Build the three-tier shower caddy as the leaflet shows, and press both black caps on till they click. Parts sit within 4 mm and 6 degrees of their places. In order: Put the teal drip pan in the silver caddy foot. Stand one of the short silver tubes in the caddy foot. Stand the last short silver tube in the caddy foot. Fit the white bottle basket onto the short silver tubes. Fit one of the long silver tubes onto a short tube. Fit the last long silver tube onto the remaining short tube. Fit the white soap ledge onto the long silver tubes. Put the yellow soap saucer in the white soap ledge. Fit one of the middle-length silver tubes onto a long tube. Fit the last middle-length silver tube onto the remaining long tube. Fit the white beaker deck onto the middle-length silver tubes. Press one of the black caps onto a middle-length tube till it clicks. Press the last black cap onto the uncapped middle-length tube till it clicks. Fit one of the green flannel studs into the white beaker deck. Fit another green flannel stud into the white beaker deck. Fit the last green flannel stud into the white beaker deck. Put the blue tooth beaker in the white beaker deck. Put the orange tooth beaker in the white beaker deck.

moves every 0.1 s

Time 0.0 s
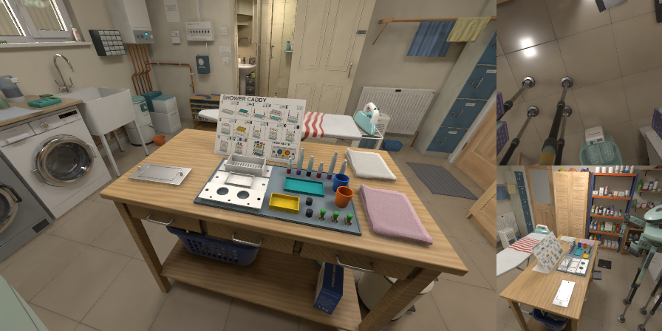C534 R589571259500600500587500450120e563544179 E530534

hold
Re504505501
Re510512502
hold
Re505505501
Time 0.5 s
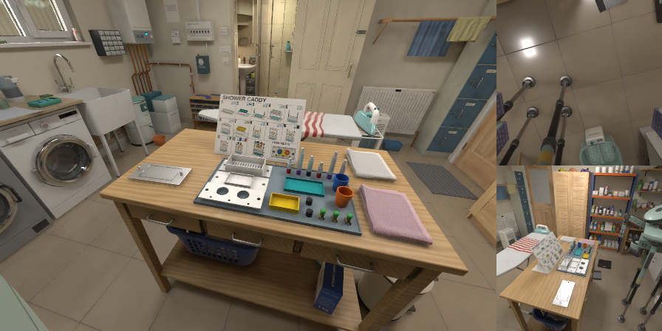C534 R589571258500600500587500450120e565547180 E530534

hold
hold
hold
B502501501
B507506506
B514514514
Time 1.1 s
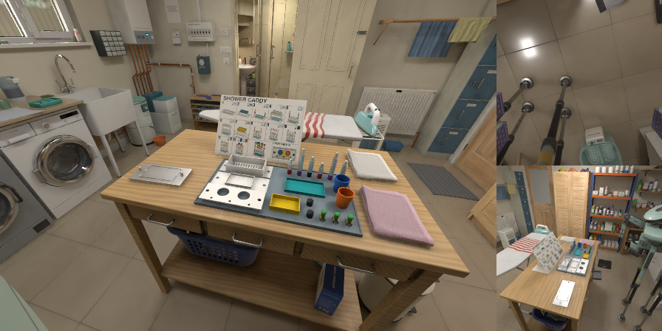C534 R589571259500600500587500450120e566548180 E530534

B522523522
B529529528
B535534533
B539538537
B541541539
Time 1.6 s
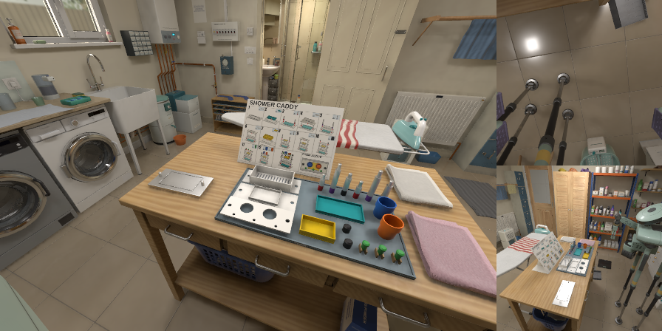C534 R589571259500600500587500450120e566548180 E530534

B540541539
B538539537
B536536535
B531531530
B525525524
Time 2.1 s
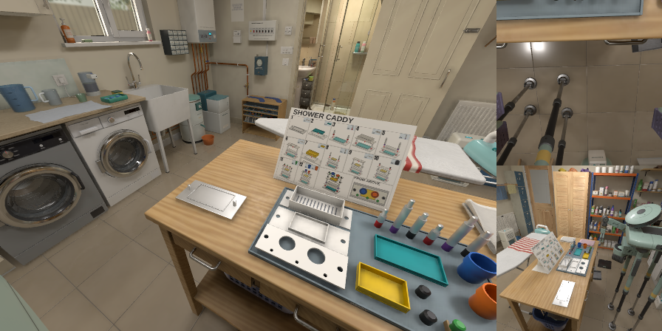C534 R589571258500600500587500450120e566548180 E530534

B517517517
B510509510
hold
hold
hold
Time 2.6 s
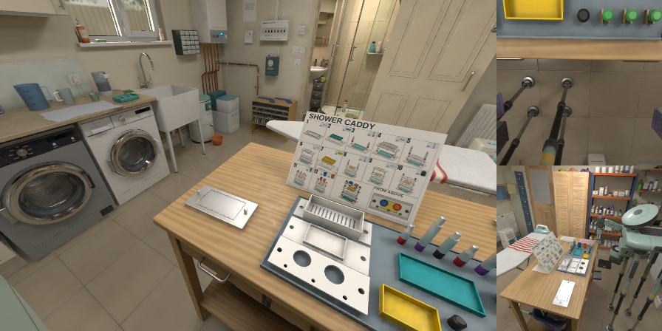C534 R589571259500600500587500450120e566548180 E530534

hold
hold
E493503
E471511
E443522
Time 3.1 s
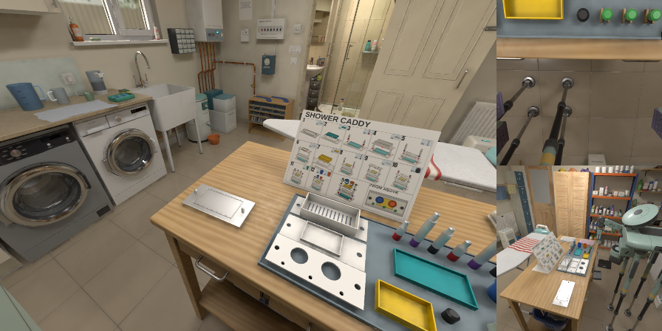C534 R588571262500600500588500453120e567548182 E528534

E422530
E421531
E443523
hold
hold
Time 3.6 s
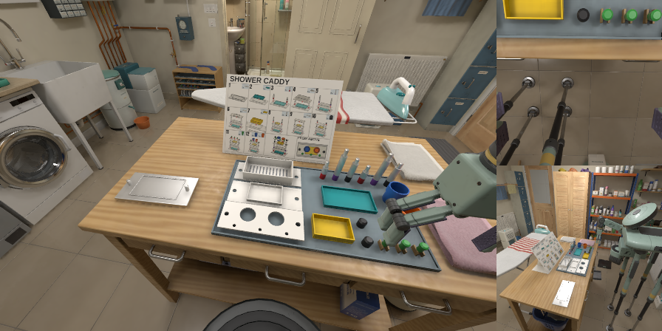C542 R572568290500600500599500485120e580545208 E509542

hold
hold
hold
hold
R500502503500498500500e499497500
R501504506500495500500e498494502
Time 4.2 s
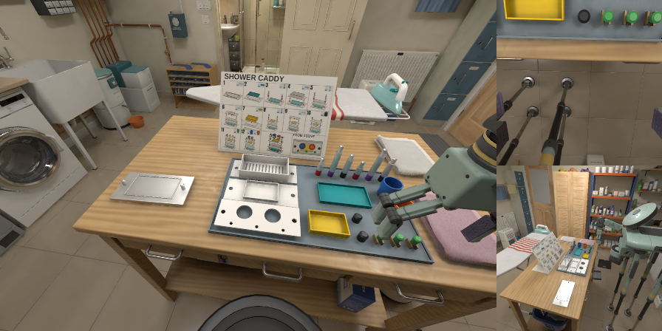C542 R572569292500600500599500489120e580545209 E508542

R501507511500491500500e499492505
R501509516500488500500e505498512
R502512521500484500500e508500517
R502514524500482500500e506495517
R502515525500480500500e507497519
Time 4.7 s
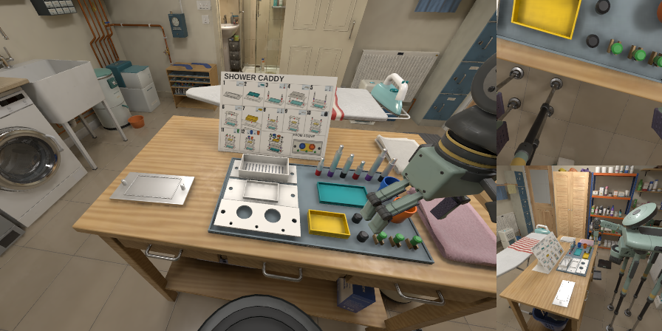C542 R573575302500600499599500516120e582542216 E508542

R502514525501481500494e511506522
R502515525501481500500e513512523
R502514525501481499500e512511524
R502515525501481499500e511512524
R502514524500481500493e510512524
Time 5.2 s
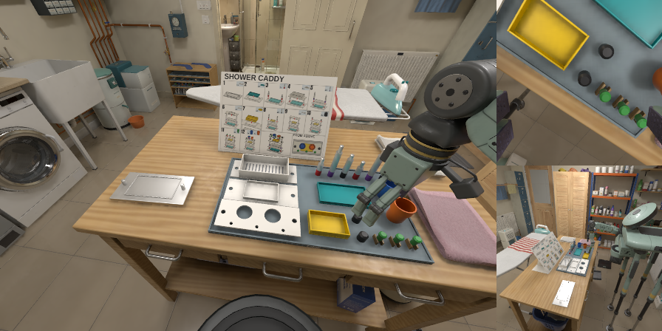C542 R574583315500600500587500550113e588547229 E508542

R502514524500481500500e507507522
R502515525501481500500e502496519
R502515525501481500500e502498519
R502515525501481499500e504505522
R502515525501482500500e505511523
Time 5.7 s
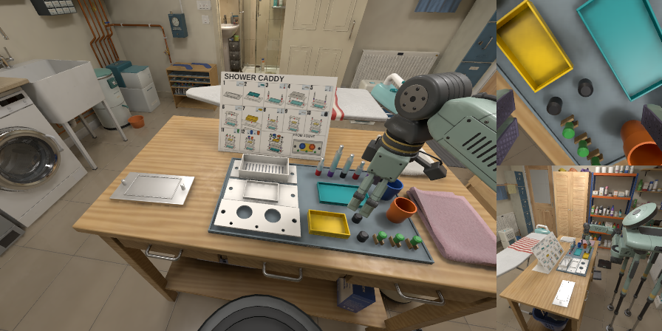C542 R575591329500600500563500578107e591549241 E508542

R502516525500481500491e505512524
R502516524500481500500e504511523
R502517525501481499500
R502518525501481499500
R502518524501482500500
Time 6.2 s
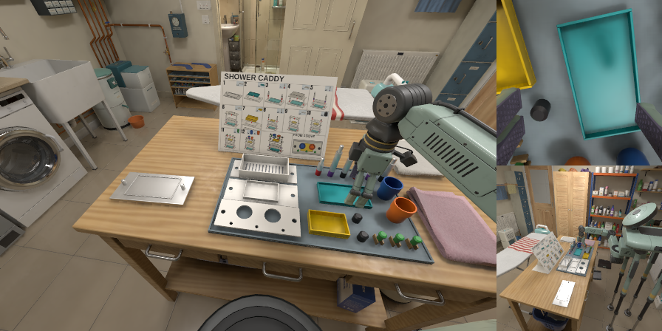C542 R576600342500600499532501595098e593555254 E508542

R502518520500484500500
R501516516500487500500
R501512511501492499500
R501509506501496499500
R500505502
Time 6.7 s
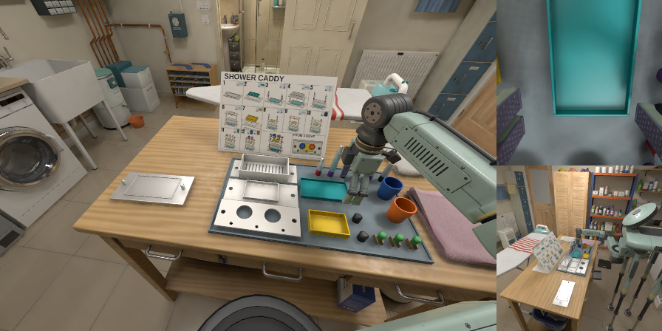C542 R577607349500600500515500599098e593561262 E508542

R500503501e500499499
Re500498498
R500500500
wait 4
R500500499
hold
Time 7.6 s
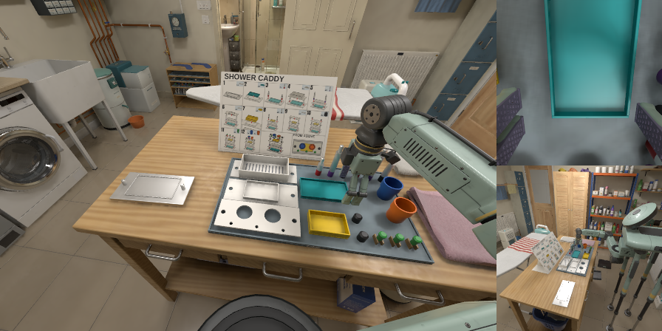C542 R577608349500600500515500599098e593561261 E508542

hold
hold
R497500501
R493500503
R486500505
R480500507500499500494
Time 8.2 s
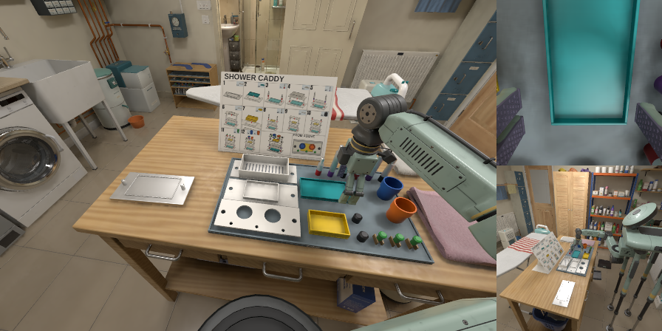C542 R573608350500600500515500599098e593561263 E508542

R475501510e497497514
R474503510e496496516
R482509507
R491514504
R497512502
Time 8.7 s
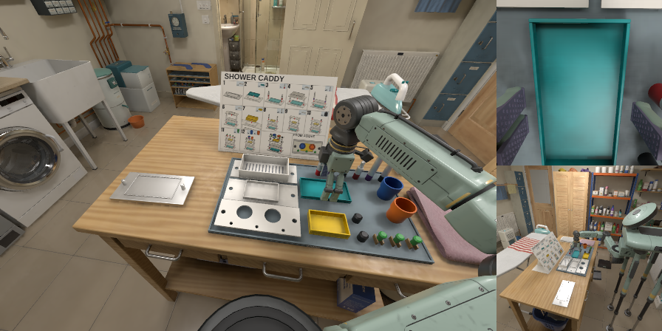C542 R563611354501600500514500599092e592561269 E508542

R499507500500500501481
R500504500
R501503500
hold
R500500500
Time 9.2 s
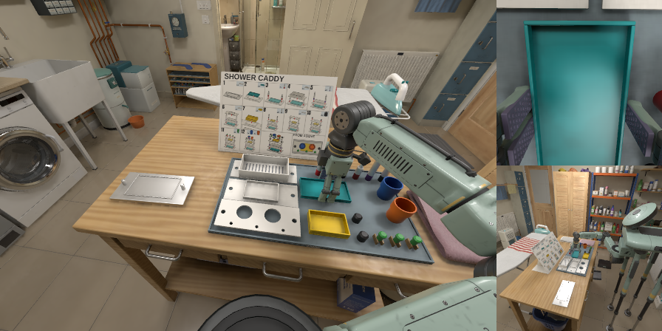C542 R563613354500600500514500599080e592563269 E508542

hold
hold
R500500500500500500490
hold
hold
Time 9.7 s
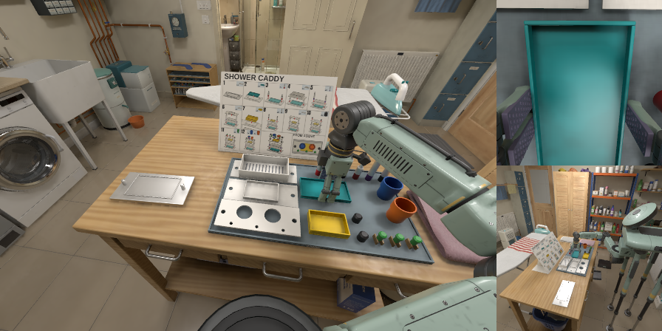C542 R563613354500600500514500599079e592563269 E508542

R500496500
R499491500
R497483500
R493475500e496484504
R481471501500499500500e494481508
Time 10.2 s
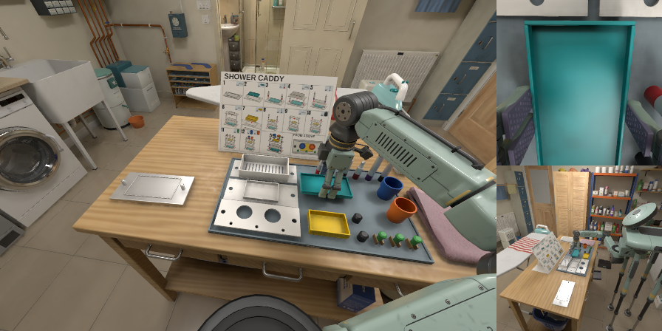C542 R561606354500600500514500599079e591559270 E508542

R469473501e493483512
R458482501e492487517
R452492501e491490520
R447498501e489491524
R447501502e488493526
